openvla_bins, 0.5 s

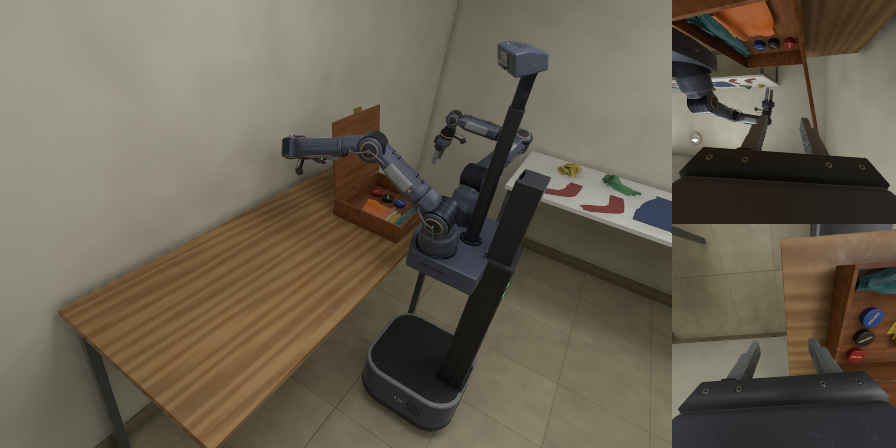R 513 -333 2067, -23 77 60, -55 41 -73, 69. L -19 -284 1661, 66 -2 75, -64 -55 54, 46. Base. Camera 1006, 11 -83 -55

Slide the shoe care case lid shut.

128 128 128 128 128 128 161 91 108 119 122 119 66 90 128 128 128
